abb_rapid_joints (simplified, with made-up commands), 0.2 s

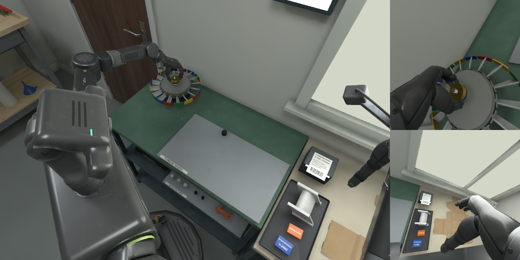R joints 120 45 -71 78 -98 102 -148, 501 -286 541, 0 0 -100, 100 0 0, 96, tips 15 -12 123, 21 106 124, 4 106 125, -13 107 122, -28 104 102. L joints 80 81 -92 69 110 -44 -28, 470 599 127, 0 0 -100, -99 13 0, 38, tips 16 -21 124, 24 -74 125, 5 -74 125, -10 -43 56, -22 -42 51. Torso joints 340. Base. Camera 101 -289 943, 29 52 -80, 87 -50 -1
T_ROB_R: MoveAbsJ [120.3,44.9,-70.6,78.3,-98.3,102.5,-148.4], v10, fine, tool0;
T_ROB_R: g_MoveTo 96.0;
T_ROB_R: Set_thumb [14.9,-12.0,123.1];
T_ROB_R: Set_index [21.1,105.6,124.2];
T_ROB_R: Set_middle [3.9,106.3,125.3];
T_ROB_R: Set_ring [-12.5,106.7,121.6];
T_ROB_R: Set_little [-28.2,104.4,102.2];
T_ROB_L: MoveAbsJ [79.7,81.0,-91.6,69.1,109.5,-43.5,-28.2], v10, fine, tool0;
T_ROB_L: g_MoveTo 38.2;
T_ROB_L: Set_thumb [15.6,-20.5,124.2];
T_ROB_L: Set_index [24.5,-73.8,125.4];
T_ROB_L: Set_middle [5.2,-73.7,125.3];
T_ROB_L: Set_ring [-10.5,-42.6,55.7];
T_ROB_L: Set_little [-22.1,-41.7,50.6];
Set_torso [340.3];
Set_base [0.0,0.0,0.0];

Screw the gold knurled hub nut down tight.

T_ROB_L: MoveAbsJ [77.7,79.1,-89.1,63.4,119.2,-48.5,-45.1], v150, fine, tool0;
T_ROB_L: g_MoveTo 23.3;
T_ROB_L: Set_thumb [11.6,-31.5,122.2];
T_ROB_L: Set_index [23.3,-67.1,124.3];
T_ROB_L: Set_middle [6.2,-67.7,124.3];
T_ROB_L: Set_ring [-10.7,-42.9,55.5];
T_ROB_L: Set_little [-21.8,-41.6,50.5];
